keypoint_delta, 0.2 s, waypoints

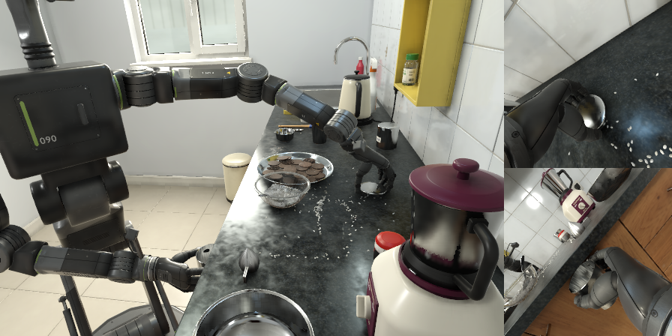R -138 556 655, 84 9 54, 54 0 -84, 68, tips 15 6 125, 21 88 126, 4 89 125, -12 89 121, -28 89 109. L 331 483 843, -1 100 -1, -100 -1 -4, 72, tips 14 -2 124, 22 -89 125, 4 -89 125, -13 -82 121, -28 -84 109. Camera 1410, -3 42 91, 100 6 0

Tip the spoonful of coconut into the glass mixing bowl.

R500500500508500488492500512t500522498i500488500m501494499r500496500l500500500 L468499478514501500485501499t502469498i499518499m500509499r500504499
